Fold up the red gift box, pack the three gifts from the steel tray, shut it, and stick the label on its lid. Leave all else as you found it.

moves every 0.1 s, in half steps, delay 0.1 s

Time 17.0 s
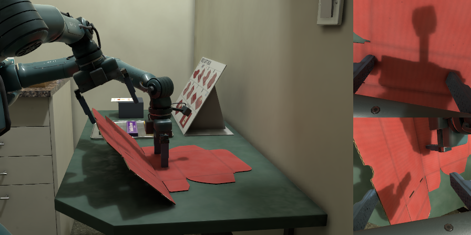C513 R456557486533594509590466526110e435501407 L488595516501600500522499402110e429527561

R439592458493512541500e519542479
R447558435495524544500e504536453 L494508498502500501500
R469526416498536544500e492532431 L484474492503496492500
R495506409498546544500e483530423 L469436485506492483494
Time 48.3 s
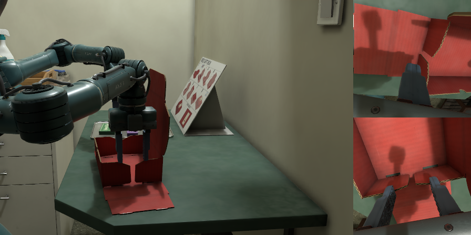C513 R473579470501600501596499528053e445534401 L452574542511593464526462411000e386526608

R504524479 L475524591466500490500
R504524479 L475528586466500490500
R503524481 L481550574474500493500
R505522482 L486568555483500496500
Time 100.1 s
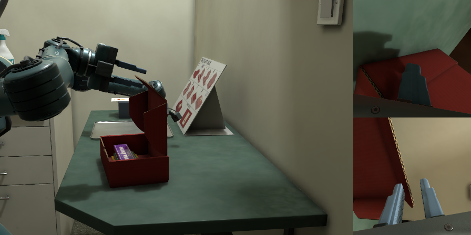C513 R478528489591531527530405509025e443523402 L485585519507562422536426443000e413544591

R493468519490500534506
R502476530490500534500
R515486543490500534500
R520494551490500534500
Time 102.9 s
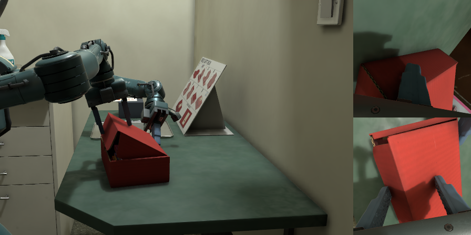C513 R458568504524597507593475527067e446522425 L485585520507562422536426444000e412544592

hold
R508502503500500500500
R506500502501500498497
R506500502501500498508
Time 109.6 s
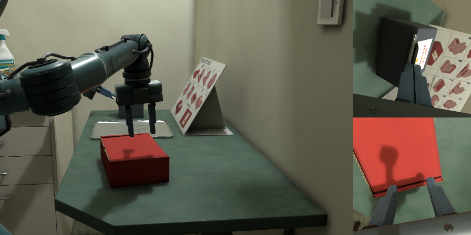C513 R478564479508600502596492528044e445524410 L430574666586549512548413507000e332567607

L490422486e503478509
R498500499500498500500 L490394467500500504500e502476508
R500500500 L501410432498498506500e492484502
L515444395499494509500e484498495
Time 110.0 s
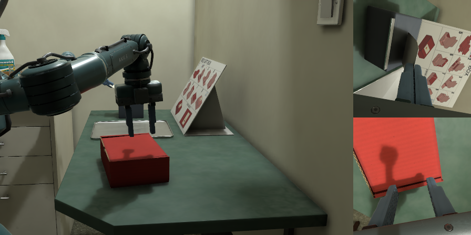C513 R478564479508600502595492529044e445524410 L429556658585552513551414508000e332563609

L522470374499492509500e483502494
L525480369499492509500e489496498
L526486367496494509500e502490504
L526484367496494509500e514478511
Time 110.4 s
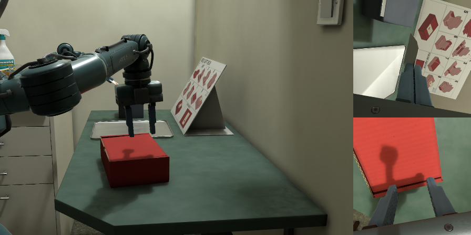C513 R478564479508600502595492529044e445524410 L433552635581557517556418511000e329563608

L526486367496494509500e524464518
L526486367496494509500e540452523
L526486367497494508500
L530486369497494508500
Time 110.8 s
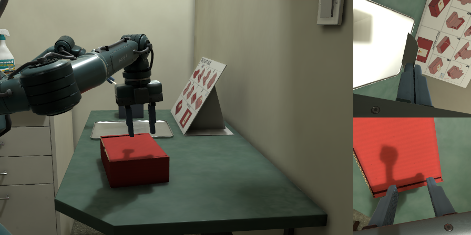C513 R478564480508600502595492529044e445524410 L440548603575563520561422516000e337553613

L547490380500494504500
L566492390500494500500
L578498383500496496500
L579500370501498491500e632386476
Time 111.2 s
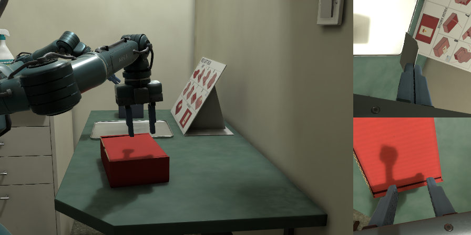C513 R478564480508600502595492529044e445524410 L450546581574564523561423518000e352537616

L571504353503500488500e645388453
L559502343504500483500e652398427
L537506336504502483500e650416404
L513506339505502482500e639432385
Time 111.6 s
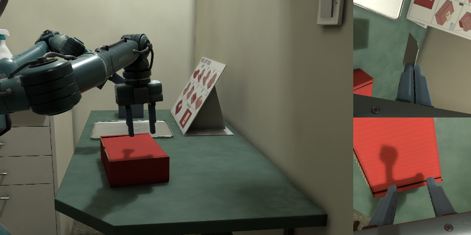C513 R478564480508600502595492529044e445524410 L463548550579557525554418517000e382514606

L491506351505502482500e618446376
L478506364504500483500e599458369
L479508377504500483500e581472367
L488512385505502484500e561470361
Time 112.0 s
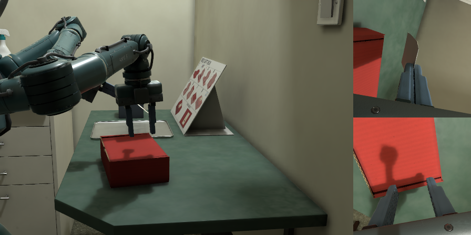C513 R478564479508600502595492529044e445524410 L461549516586544526542410513000e412500573

L503528392504502486500e547478357
L512540403503500488500e537492365
L512532441503500492500e520502413
L504512479e505500470
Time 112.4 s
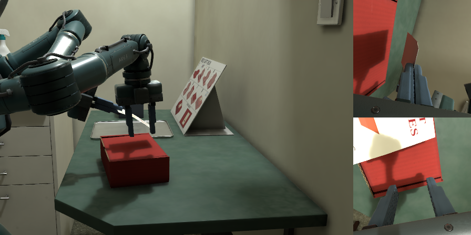C513 R478564479508600502595492529044e445524410 L462556497589536528534407510000e420498547

Le498498499
hold
hold
hold
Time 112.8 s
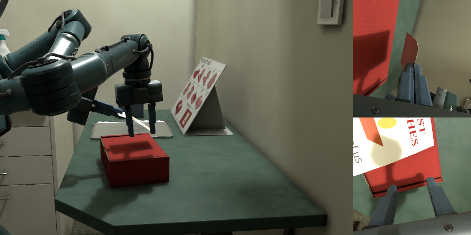C513 R478564479508600502595492529044e445524410 L462556497589536527534407510000e420498547

hold
hold
hold
L511514483
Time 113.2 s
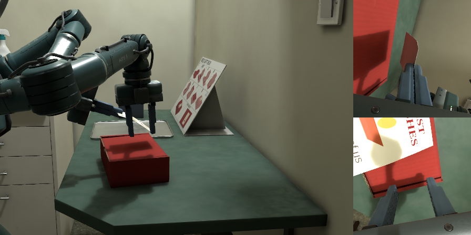C513 R478564480508600502595492529044e445524410 L462556497589536527534407510000e420498547

L518528469
L515534474
L507530490
L498530499
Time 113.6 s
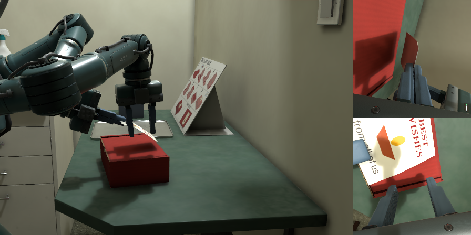C513 R478564479508600502595492529044e445524410 L465562493589536528534407510000e423502541

R498500506 L494532498
R494504532498500503500 L491534496
R490508560497500508500 L488534497
R488518573497500508500 L487532499
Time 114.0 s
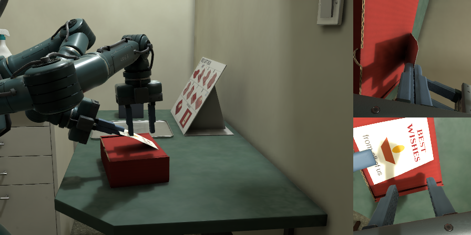C513 R477564484506600502596494529044e446524413 L463568492589536527534407510000e424505539

R488528566498500506500 L486530496
R492548542500500504500e504516538 L489528495
R495564518 L492524497
R500556504 L497514498
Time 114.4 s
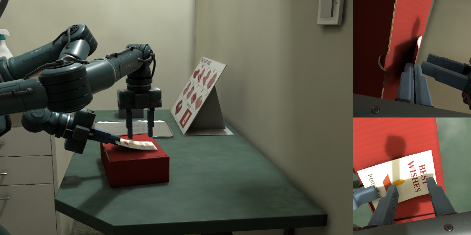C513 R475572495502600500596498529044e447527426 L461574492589536527534407510000e426509535

R500536500
R500520500
hold
hold
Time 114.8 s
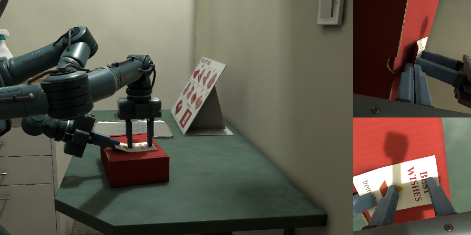C513 R475577496501600501596499529044e448530426 L460576492589537527536407511000e427510535

hold
L500486500500500496514
L498482499
L474490493501502498500e485472471
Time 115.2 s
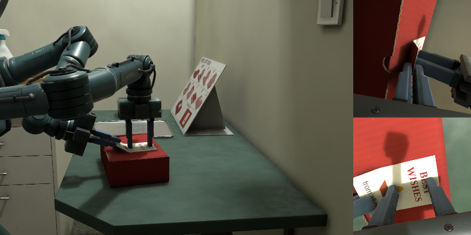C513 R475577496502600500596498529044e448530426 L461575492589536527535407511009e427510535

R501510498 L450494489e483468460
R501494498 L436490514500502504500e476458482
R495478497 L440488549497500508506e471446519
R466474490500500500500 L456488576496500514500e459432549
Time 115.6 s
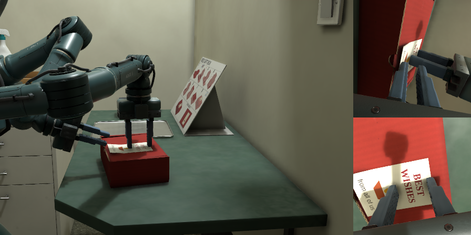C513 R475577496502600500596498529044e448530426 L452572493589537526536407511018e424504531

R438486481 L465486577496500517500e460440569
R449516484 L479492551e475468553
R478538493 L493500519498498506500
R497532498
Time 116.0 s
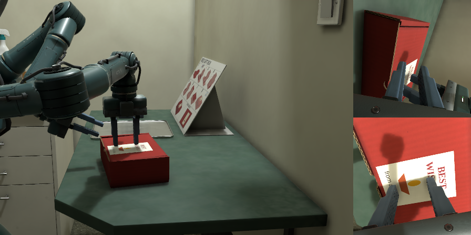C513 R465577493502600500596498529044e447529420 L446570506586545525543411513020e416493543

hold
L501502503
hold
R499504497499500502505 L505498503501500503515
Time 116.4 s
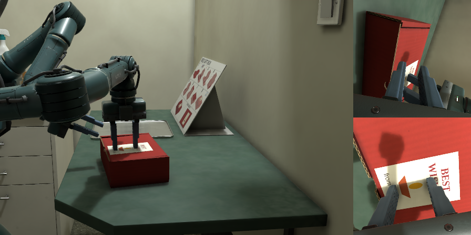C513 R465578493503600501596497529044e447530420 L446570506585546526544411514020e416493543

R500470481 L528490508498500511500
R503434459501500498513 L546480520494500520524
R500424431503500492500e483462430 L543474544491500525500
R497442405504500491515e475470405 L529472566491500525521
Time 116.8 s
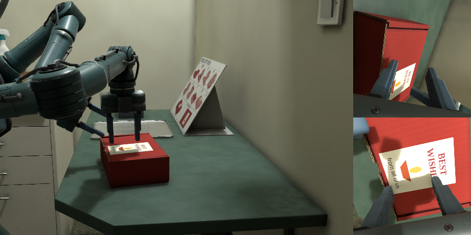C513 R465568485505600501596494529061e446525412 L453567511579557524554418517050e412491559

R497454394504500491500 L515472584493500526500
R498458392502500489515 L499472597493500526521
R499458395502500489500 L449474608493500526500e389520635
R499462399502500489500 L404476612494500525500e362534632
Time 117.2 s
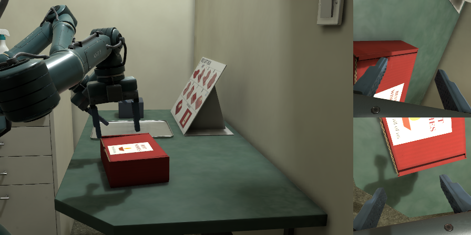C513 R465559462513599504595486528085e438523390 L451561531567572520569430521080e394494587

R497474431 L416484574495500516500e394534591
R498490473 L462496530
hold
hold
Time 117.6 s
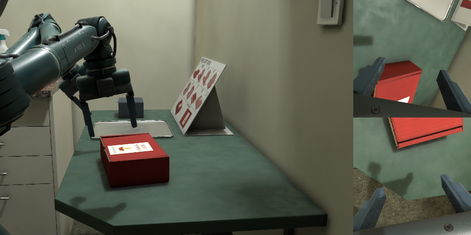C513 R464555453516599505594483528085e433523382 L440559540562577518573436522080e380499599

hold
hold
R500500500
hold
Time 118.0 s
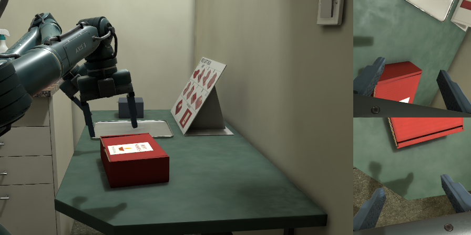C513 R464555453516599505594483528085e434523383 L440559540562577519573436522080e380498598

hold
hold
hold
hold
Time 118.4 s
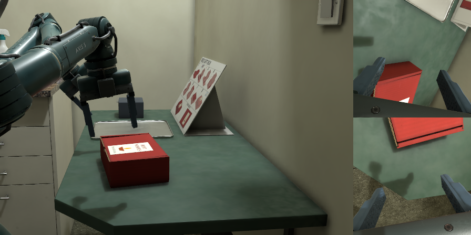C513 R464555453516599505594483528085e434523383 L440559540562577519573436522080e380498598

hold
hold
hold
hold
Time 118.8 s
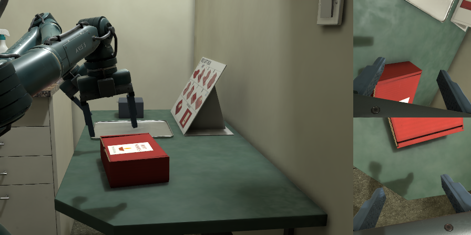C513 R464555453516599505594483528085e434523383 L440559540562577519573436522080e380498598

done
